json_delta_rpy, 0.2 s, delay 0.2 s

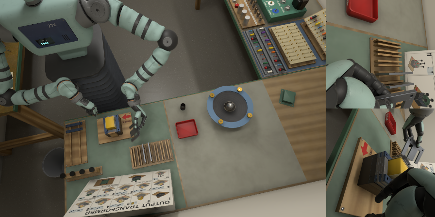R 311 27 92, 31 -16 -94, 51 86 2, 12, tips 12 22 105, 13 57 106, 6 36 62. L 456 264 134, 90 -42 -12, -18 -60 78, 1, tips 12 -31 104, 17 -44 105, 4 -45 106. Base. Camera 776 393 1097, -38 1 -93, 20 98 -7

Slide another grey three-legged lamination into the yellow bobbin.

{"right": {"position": {"x": 10.3, "y": -32.3, "z": -2.3}, "rotation": {"roll": 0.1, "pitch": 0.3, "yaw": -8.0}, "grip": 0.14}, "left": {"position": {"x": -13.8, "y": -7.9, "z": -6.8}, "rotation": {"roll": -8.1, "pitch": 1.1, "yaw": -2.1}, "grip": 0.00}}
